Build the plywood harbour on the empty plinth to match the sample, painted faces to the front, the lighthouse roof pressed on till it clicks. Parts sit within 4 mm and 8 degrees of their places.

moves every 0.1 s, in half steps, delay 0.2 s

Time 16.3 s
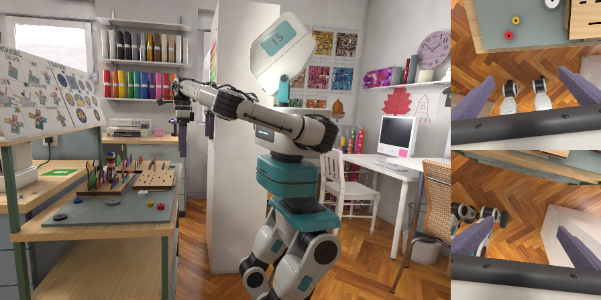C510 R479540590500600500479500598128e538488633 L457546497500600500479500598128e500495438

hold
R500494500 L500494500
R500480500e500480500 L500480500e500482500
R500464500e500464500 L500464500e500464500
R500454500e500456500 L500454500e500456500
R500454500e500456498 L500454500e500456502
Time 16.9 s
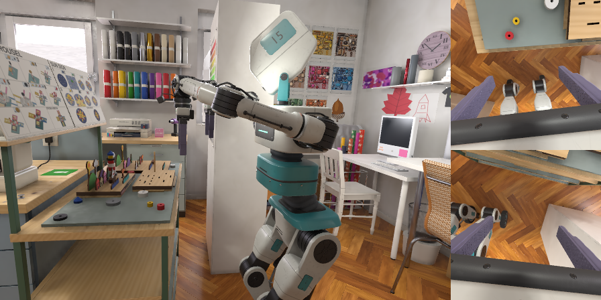C510 R479535590500600500479500598128e538483633 L457541497500600500479500598128e500491438

R500460500e500458500 L500460500e500458500
R500474500e500468502 L500474500e498468498
R500490500
hold
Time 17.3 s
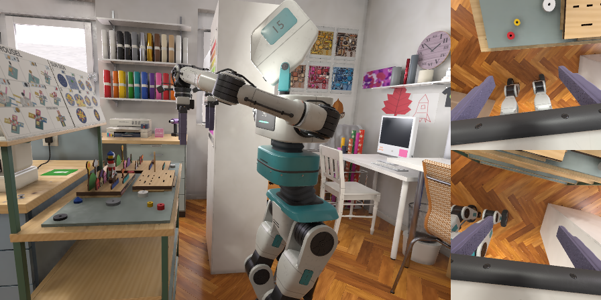C510 R479527590500600500479500598128e538474633 L457533497500600500479500598128e500482438

hold
hold
hold
R487500494500500500460 L503498480
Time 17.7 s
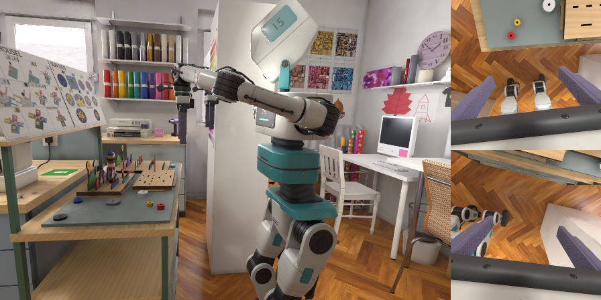C510 R479527590500600500479500598128e538474633 L457533497500600500479500598128e500482438

R469500488500500500460 L506500456
R450498479500500500460 L508500428
R435498471 L510500411
R428500468500500502460 L516500403e524502413
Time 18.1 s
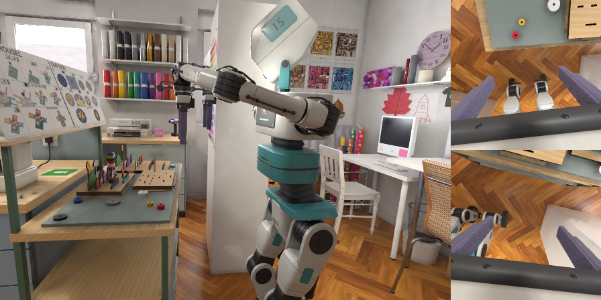C510 R472527587500600500479500598118e533468629 L458533488500600500479500598128e501483429

R429500470500500502460 L520500402e532498414
R446500478500500502460 L522498400e542488415
R466500485498500502460 L528500401e548490418
R483498494 L533498406e549500422
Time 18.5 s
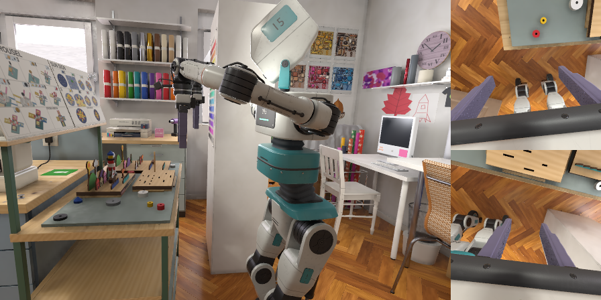C510 R458527581501600501479500598038e522459620 L462533467499600500479499598128e509483410

L537500406e551510426
L541500409e556510429
L547500410
L553498412
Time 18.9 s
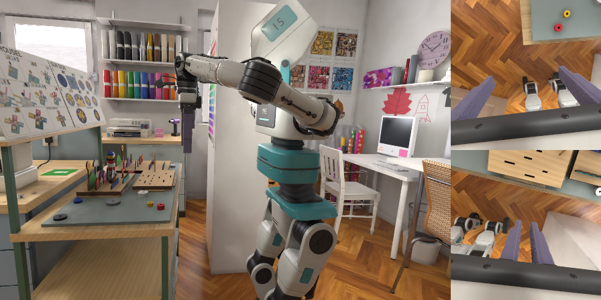C510 R456527580500600500479500598017e521459619 L470533446499600501479499598128e520484392

L556500415
L560500419
L563500422
L567500427
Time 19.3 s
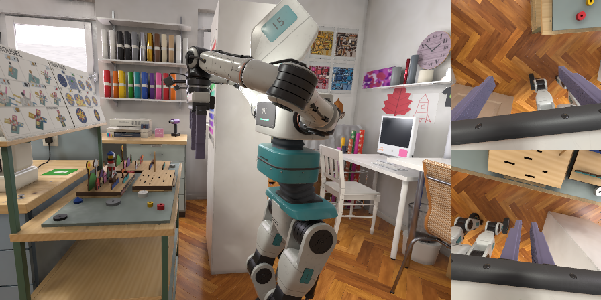C510 R456527580500600499479501598017e521459619 L482533427499600500479499598128e536488379

L564500432
L552500449
L533500466
L516500484
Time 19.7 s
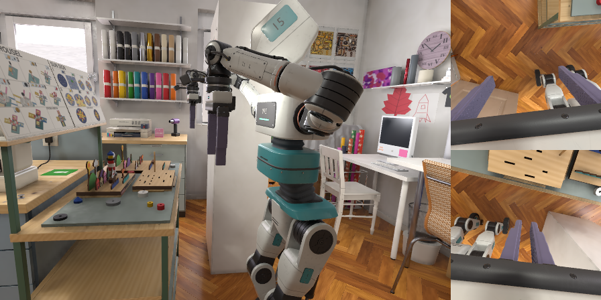C510 R456526580500600499479501598017e521459619 L495533412499600501479499598128e553492371

hold
hold
hold
hold
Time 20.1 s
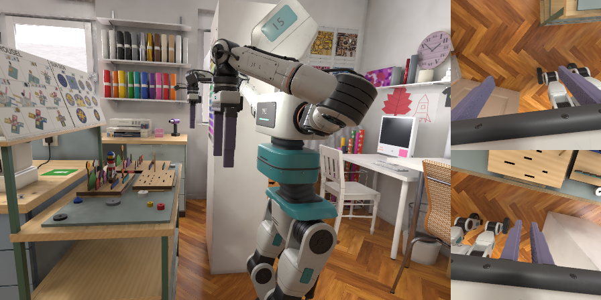C510 R456527580500600500479500598017e521459619 L498533410500600500479500598128e555492370

R500498500
R502494500498500502500
R504490503
R508486503496500501500
R508482503492500503500
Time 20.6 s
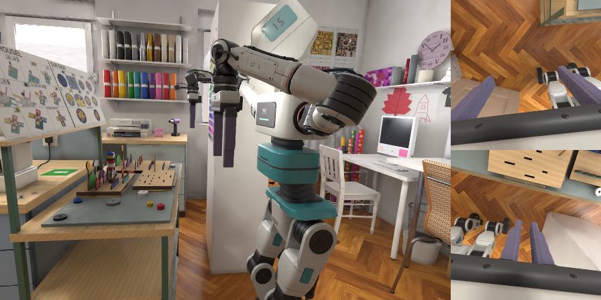C510 R456526580499600499479501598017e522459620 L497533410500600500479500598128e555492370

R510480503491498505500
R511478506489498505500
R514474504487496504500
R516470504487496506500
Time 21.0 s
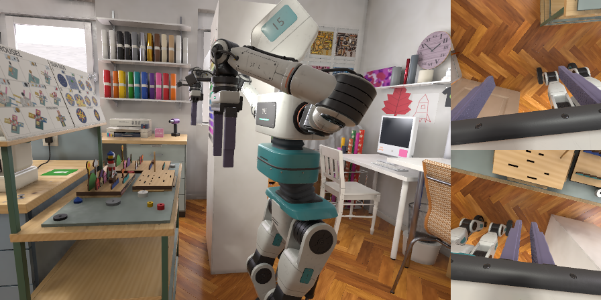C510 R458522581496600493478506597017e526463624 L497533411500600500479500598128e555492370

R518470504487494506500
R520468503485492506500
R520466501483492508500
R522466499481490509500
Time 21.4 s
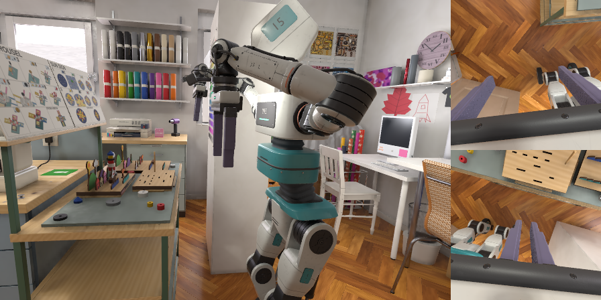C510 R462515582492598482474515595017e531470630 L498533410500600500479500598128e555492370

R525466497480486511500
R527466496482484512500
R529466494482482512500
R529466492480480513500
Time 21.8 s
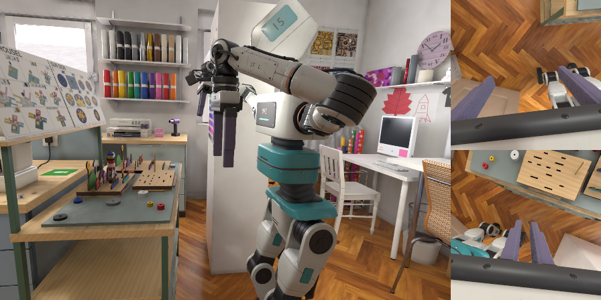C510 R467507582486593467463526589017e534482635 L498533411500600500479500598128e555492370

R530466490480478515500e492564511
R528470488480478515500e483560506
R525474483480480511500 Le504492501
R515480480477484505500
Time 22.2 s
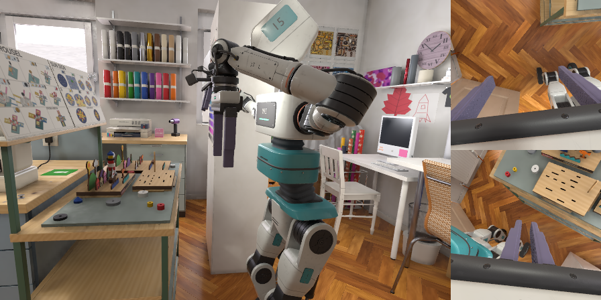C510 R473500580482585451447534578017e532497638 L497533411500600500479500598128e555492370

R504486472473494494500e442566482
R488494458469508475500e424566469
R470500441470518455500e419550460
R461506430474524442500e421538455
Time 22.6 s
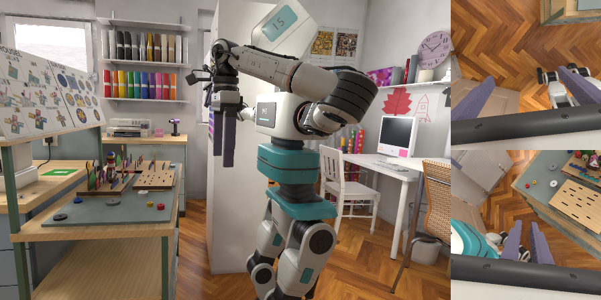C510 R476495574486574434442548566017e519511634 L498533411500600500479500598128e555491370

R462508424481526437500e426530451
R463510420487528434500e432518450
R465510416495528433500e435512446
R470512411501528434500e437506443
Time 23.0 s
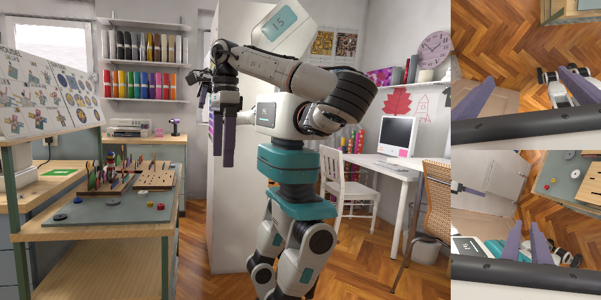C510 R468497559503563423482576562017e503517623 L497533410500600500479500598128e555491370

R475512406507528434500e442500441
R482510401513526435500
R488510399521526438500
R494510398526528443500
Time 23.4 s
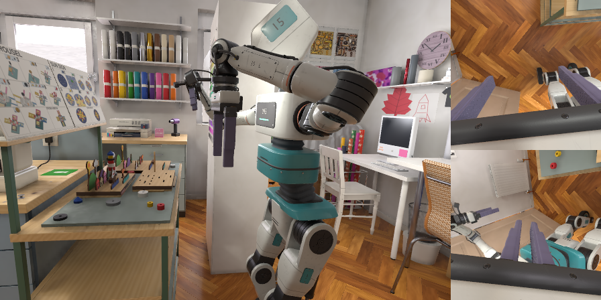C510 R462499539519560423534570563017e489517609 L497533411500600500479500598128e555491370

R502512397528528447500
R506514400531530452500
R509514404537532455500
R513516409538534461500
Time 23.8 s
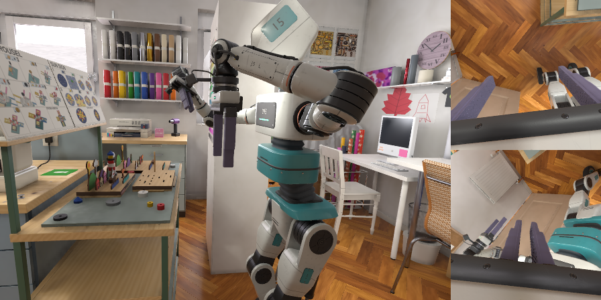C510 R461502516532565431570534563017e479511594 L497533410500600500479500598128e555491370

R516520413539534467500e478460438
R517522420540536471500e484456439 Le502494500
R517524424542538476500e488454440 L500500500
R516528430541538481500e493456436 Le498506500
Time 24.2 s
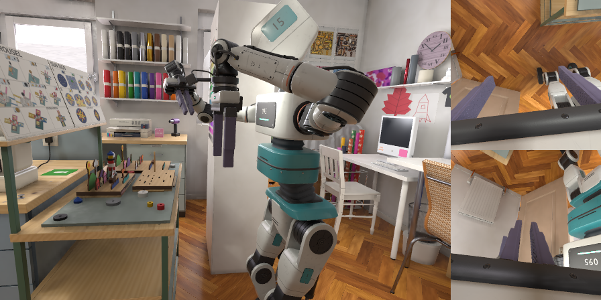C510 R464506496536574444588493547017e474502579 L497533410500600500479500598128e556490370

R513530435542540488500e497456437
R508536443541540494500e501454436
R503540452538538499500e506454444
R495542465536536505500e509456451
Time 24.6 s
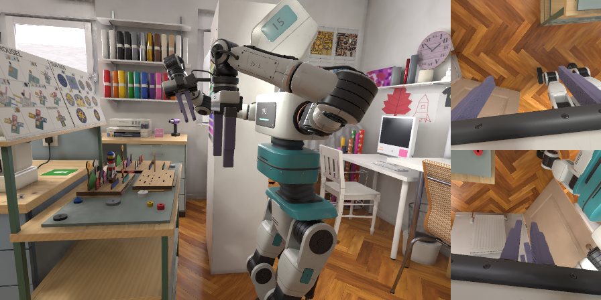C510 R467513481532586460595471513017e473492565 L497533410500600500479500598128e555491370

R485538478531530510500e510460455
R478536487526522514500e511466461
R472532496522514515500e511470467
R469526504520510515500e512474475
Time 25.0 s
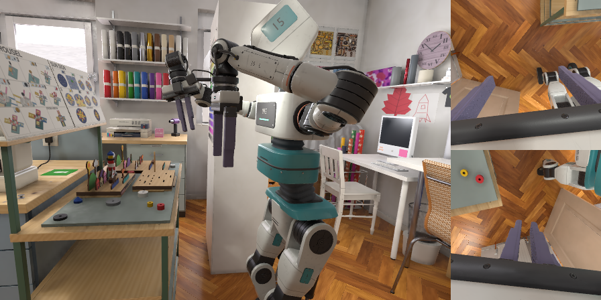C510 R465522474520595478595475482017e475483554 L497533410500600500479500598128e555491370

R469522508516508514500e509478477
R470520510514504514500e508482483
R472514510512502512500e510482487
R476510511511500510500
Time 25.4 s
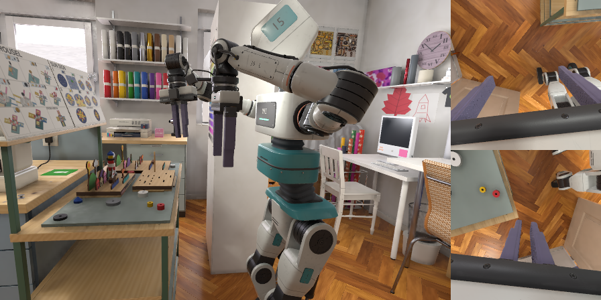C510 R459527475509599491596489473017e477479549 L497533410500600500479500598128e555491370

R479508509509500509500
R483506508505500507500
R489504505503500505500
R494502503
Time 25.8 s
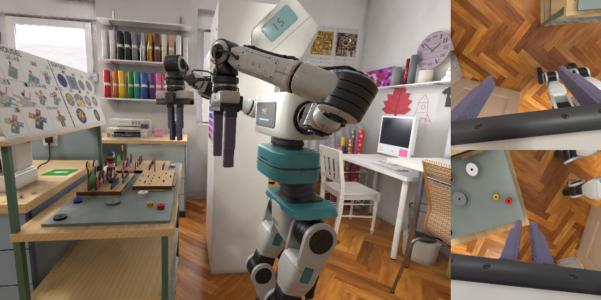C510 R454530477502600499596498472017e478477547 L497533410500600500479500598128e555491370

hold
hold
B501500500
B508500497
R500500500 B520500493
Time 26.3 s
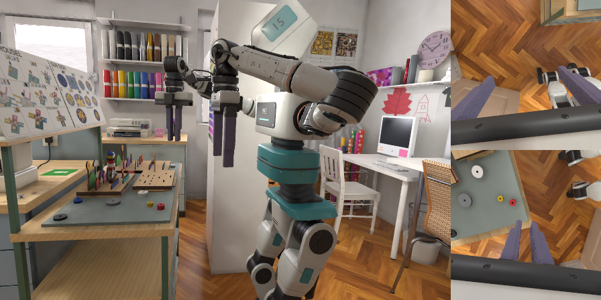C510 R452530477500600500596500472017e478477547 L497533410500600500479500598128e555491370

B534500490
B546499487
B554499483
B559499481
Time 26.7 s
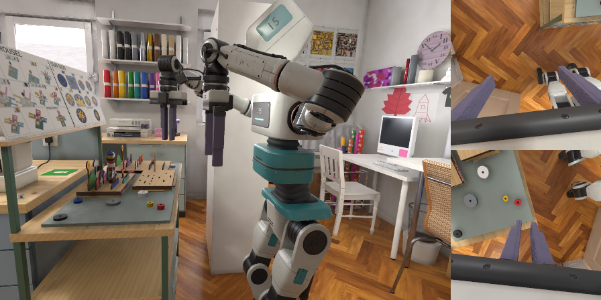C510 R442530478500600500595500470017e466477547 L485533410500600500481500598128e538491368

B561499481
B559499482
B553499483
B545499486
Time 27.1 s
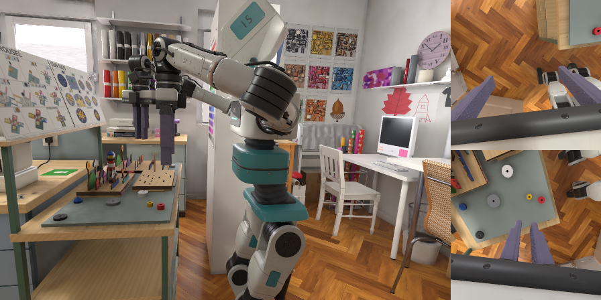C510 R414530481500600500593500464017e443477548 L454533411500600500487500599128e504491366

B535500489
B523500493
B510500497
B501500503
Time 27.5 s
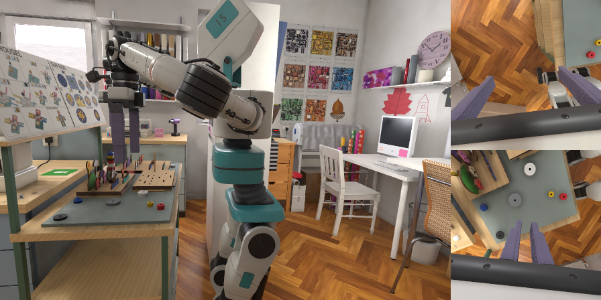C510 R395530484501600500592499460017e428477550 L431533412500600500491500600128e483491365

B499500509
B500500516
B500500523
L500500498 B500500530
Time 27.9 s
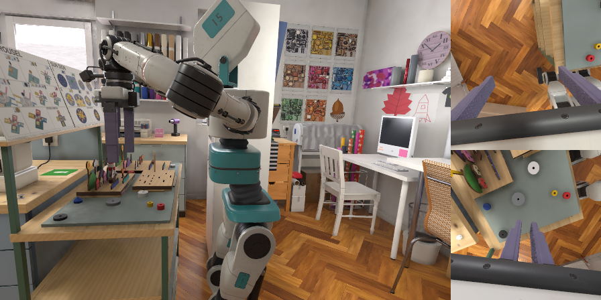C510 R395530482500600500592500462017e427477547 L432533411500600500489500599128e487491364

R502498498 B501500536
B501500543
B500500549
B500500554
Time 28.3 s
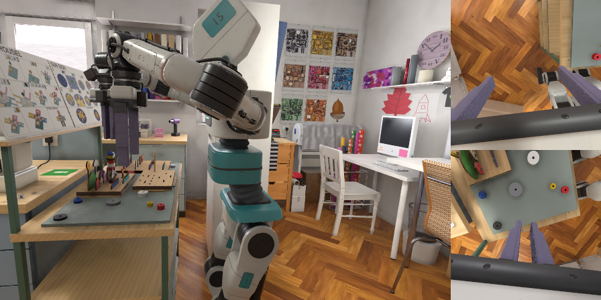C510 R396530470500600500596500471017e422477537 L441533402500600500480500598128e501491362

L502500498 B500500559
B500500564
R500500498 B500500568
B500500572
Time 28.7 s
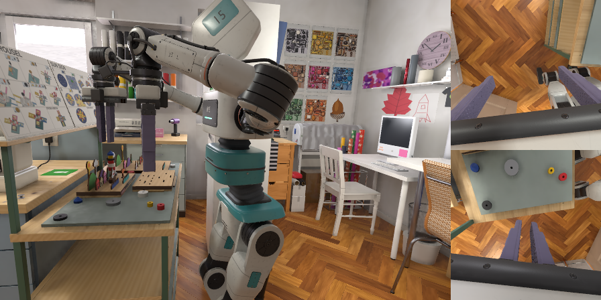C510 R403530449500600500599500488017e417477519 L459533390500600500463500593128e526491361

B500500575
B500500578
B500500580
L502500500 B500500582
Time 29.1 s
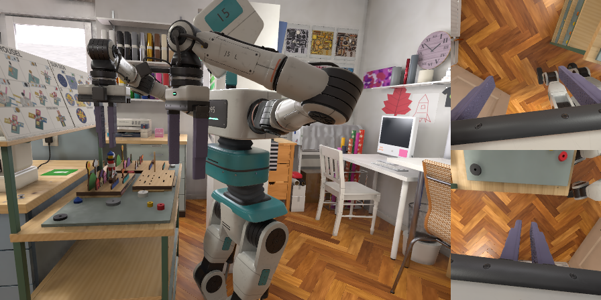C510 R417530424500600500599500511017e415477495 L484533380500600500443500582128e557491366

B500500582
B500500583
B500500583
B500500582
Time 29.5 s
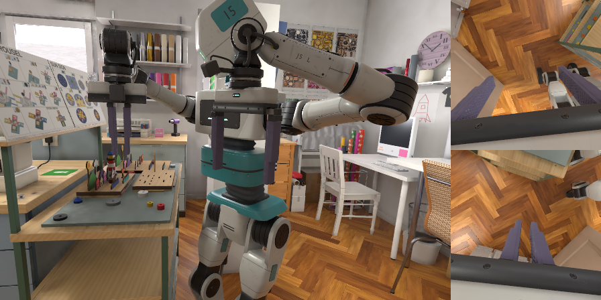C510 R438530401500600500594500535017e419477469 L515533375500600500424500566128e589491380

B500500580
B500500578
B500500576
B500500573
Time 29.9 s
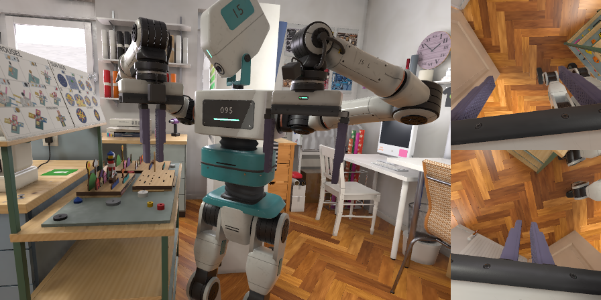C510 R465530384500600500582500557017e429477445 L546533378500600500411500545128e616491402

B500500569
B500500564
L498500500 B500500560
B500500555
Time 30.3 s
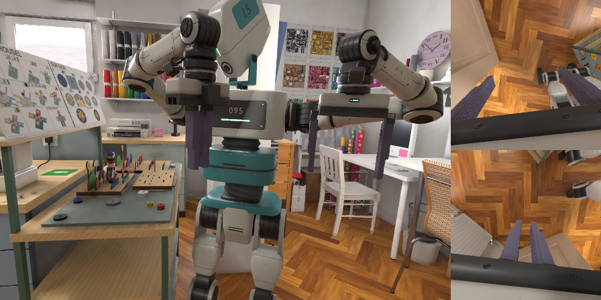C510 R491530376500600500567500574017e442477427 L571533387500600500403500524128e634491425

B500500549
B500500543
R498500500 B500500537
B500500531
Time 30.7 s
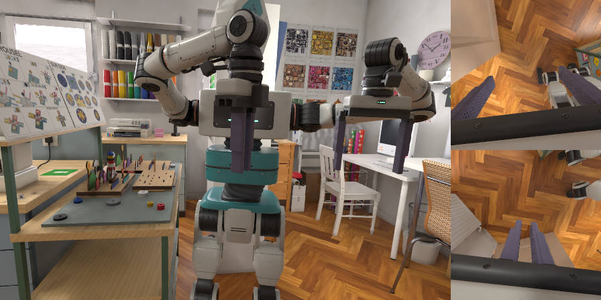C510 R511530373500600500554500584017e454477416 L588533397500600500400500508128e644491443

L498500500 B500500525
B500500518
R498502500 L498500498 B500500510
B499500504
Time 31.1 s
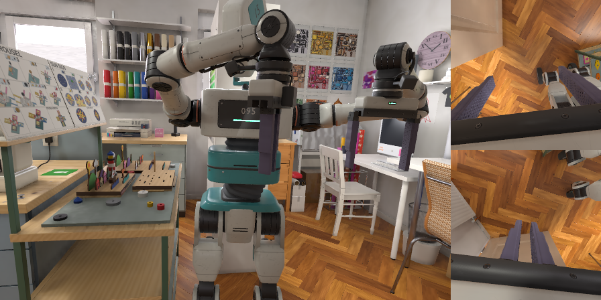C510 R522530373500600500547500588017e460477412 L597533404500600500400500499128e648491453

R498500500 B493500503
B482500507
B469500512
B458499517
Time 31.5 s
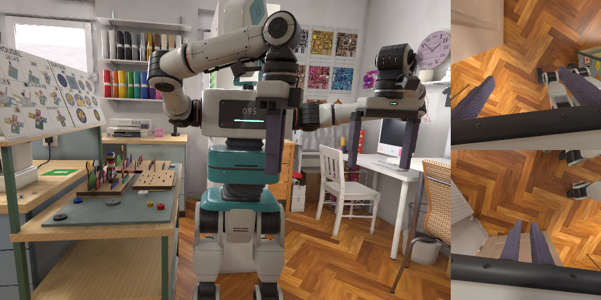C510 R524530374500600501545499589017e461477414 L598533406500600500400500497128e648491458

B449499520
B442499522
L500498502 B438499524
B437498525
